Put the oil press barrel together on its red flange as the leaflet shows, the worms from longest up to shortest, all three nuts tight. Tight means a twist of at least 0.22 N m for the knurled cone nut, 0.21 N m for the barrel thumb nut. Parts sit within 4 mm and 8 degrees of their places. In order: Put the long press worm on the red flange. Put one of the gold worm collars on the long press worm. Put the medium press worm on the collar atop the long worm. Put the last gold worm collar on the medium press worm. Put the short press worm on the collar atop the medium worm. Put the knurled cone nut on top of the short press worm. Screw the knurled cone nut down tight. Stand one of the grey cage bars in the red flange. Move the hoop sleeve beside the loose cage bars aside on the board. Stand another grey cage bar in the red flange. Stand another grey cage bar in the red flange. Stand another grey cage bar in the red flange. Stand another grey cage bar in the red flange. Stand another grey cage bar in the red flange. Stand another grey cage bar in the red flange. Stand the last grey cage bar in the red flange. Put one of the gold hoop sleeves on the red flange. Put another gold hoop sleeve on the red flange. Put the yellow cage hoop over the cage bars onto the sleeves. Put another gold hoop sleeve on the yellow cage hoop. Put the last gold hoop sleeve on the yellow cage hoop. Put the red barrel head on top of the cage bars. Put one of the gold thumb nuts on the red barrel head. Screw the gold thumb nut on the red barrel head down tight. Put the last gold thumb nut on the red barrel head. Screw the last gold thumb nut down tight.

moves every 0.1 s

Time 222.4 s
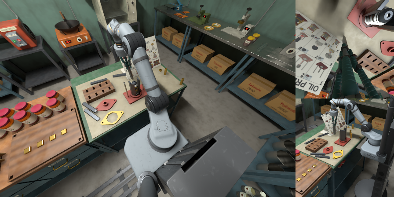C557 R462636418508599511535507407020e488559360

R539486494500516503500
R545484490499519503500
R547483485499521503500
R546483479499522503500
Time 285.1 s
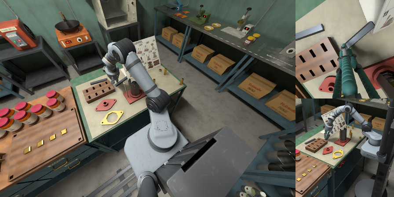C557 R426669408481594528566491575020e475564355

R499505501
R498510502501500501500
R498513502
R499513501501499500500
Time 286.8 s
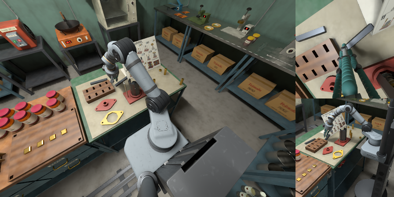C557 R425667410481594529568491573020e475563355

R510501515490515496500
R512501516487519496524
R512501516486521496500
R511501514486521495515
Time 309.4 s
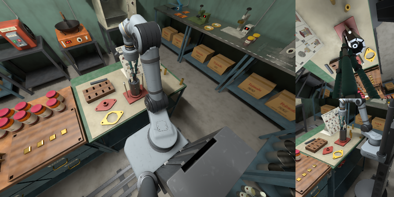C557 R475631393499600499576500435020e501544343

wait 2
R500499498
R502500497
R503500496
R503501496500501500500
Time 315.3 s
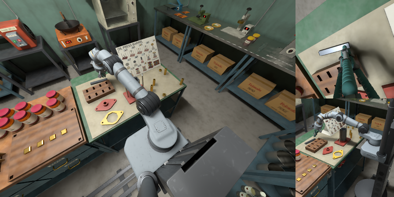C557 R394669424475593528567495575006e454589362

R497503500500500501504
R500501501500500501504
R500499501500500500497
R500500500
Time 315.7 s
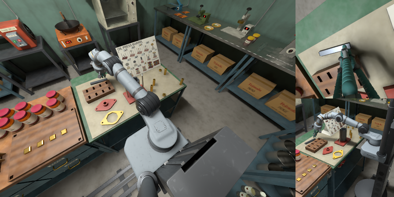C557 R393670424475593528566495575009e453590362

hold
hold
hold
hold
hold
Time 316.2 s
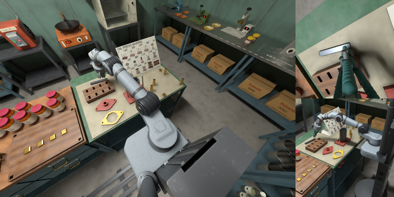C557 R394670424475593528566495575003e453590362

R498504501
R496509502
R494513503
R494514503
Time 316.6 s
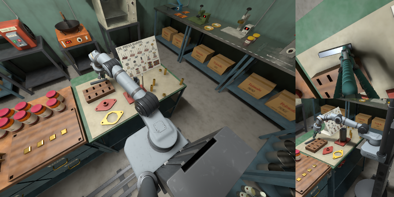C557 R392674425475593528566495575003e452594363

R496512502
R496509502501500501500
R498505502
hold
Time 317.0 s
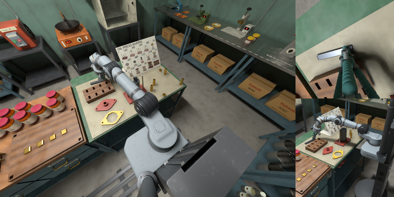C557 R391678425474592529566495575003e450598363

hold
hold
R500501500
R500503500
R500505500
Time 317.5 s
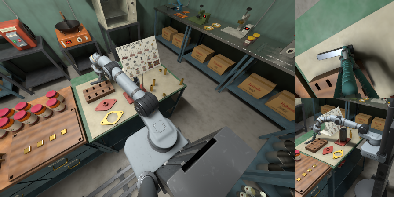C557 R390678426474592529566495575003e450598363

R500507500
R500509500
hold
R500510500
hold
R501510501
R506510504499501499500
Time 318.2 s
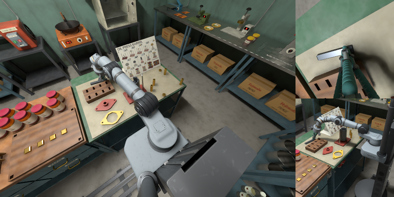C557 R390678426474592530566495575003e450599364

R511510508499503499500
R518510513499504499500
R523511516499504499500
R522511515499504499500
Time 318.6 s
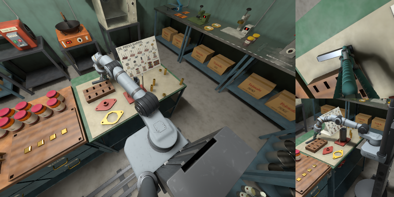C557 R395678430475592530569495572003e452598366

R520511514499504499500
R521511514499504499500
R522511514499504499500
R522511514499505498500
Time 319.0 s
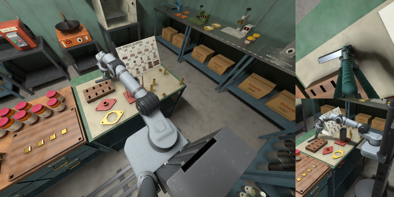C557 R401678434476592531573495568003e456597368

R521511513499505498500
R520511513499504499500
R522511513499504499500
R521511512499505498500
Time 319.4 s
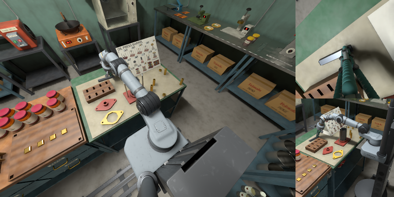C557 R407678439478592533576495564003e459597370

R518511509499506498500
R515511506499508499500
R517511506499511499500
R518511505499513499500
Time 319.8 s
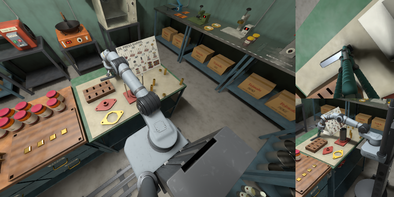C557 R412678441482592535583495555003e460596371

R519511504499514499500
R519511503499514499500
R520511503499514498500
R519511502499514498500
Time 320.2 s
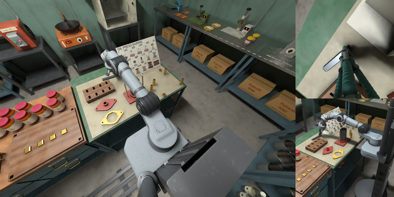C557 R418678443489592538592495538003e460593370

R518511500498514499500
R518511498498512499500
R519511495499510499500
R519511491499509499500
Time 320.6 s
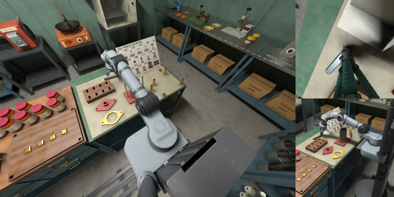C557 R423678442495592539597496523003e460590369

R519511487498508499500
R518511484498508498500
R518511483498508498500
R516511482497507499500
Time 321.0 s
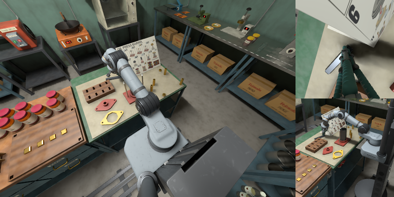C557 R428678438499591540599495513003e461583367

R516511482497506499500
R515511482
R514511481
R513511482
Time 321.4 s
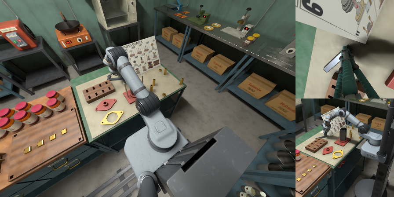C557 R434678432501592540600496507003e463576364

R512510483
R509510488
hold
hold
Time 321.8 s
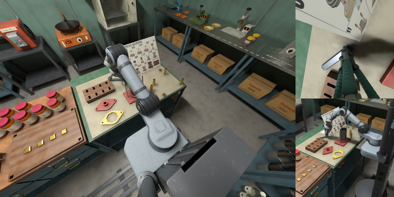C557 R436678428501592540600495507003e464573363

R504509497498501499512
R504507497498501499517
R504504497
R503499499
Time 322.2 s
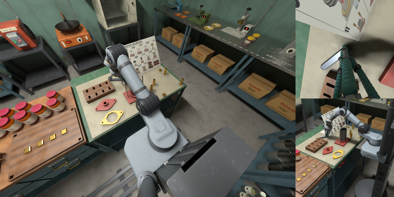C557 R437678427502592539600495507012e464573363

R501489501
R500480500
R500479500
R500484500
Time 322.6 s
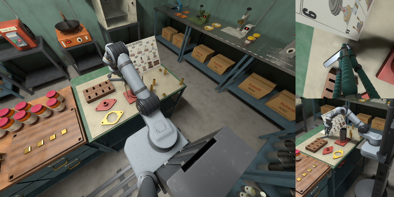C557 R437671427502592538600495507020e466569361

R500492501
hold
hold
hold
hold
